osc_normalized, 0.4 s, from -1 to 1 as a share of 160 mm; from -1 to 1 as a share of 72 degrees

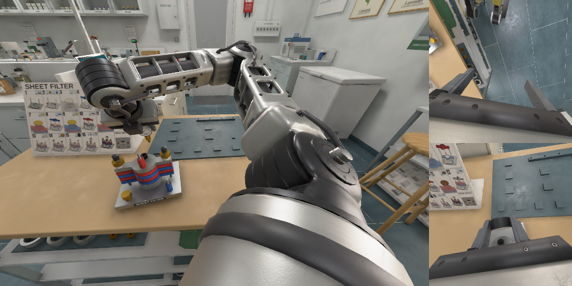R 445 -311 990, 44 -49 -75, -74 -67 0, 41. L 407 223 1171, 0 0 -100, 0 100 0, 110. Base. Head -62 36. Camera 81 -77 1208, 38 -71 -59, -88 -47 0

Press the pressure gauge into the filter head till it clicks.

[-0.066, 0.224, -0.067, -0.001, 0.000, 0.012, 0.44, 0.000, 0.000, 0.000, 0.000, 0.000, 0.000, -1.00, 0.000, 0.000, 0.000, 0.000, 0.000]
